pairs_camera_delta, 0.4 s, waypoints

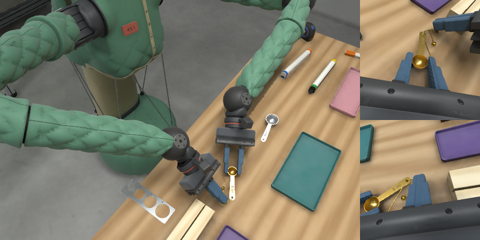R 115 214 794, 64 74 20, -57 64 -51, 0. L 156 146 859, -9 99 -11, -99 -9 5, 27. Camera 782, 1 -62 -79

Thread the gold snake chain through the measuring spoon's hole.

R: position x=-1 y=+0 z=+0 grip=+24 | L: position x=+0 y=-1 z=+0 grip=+22
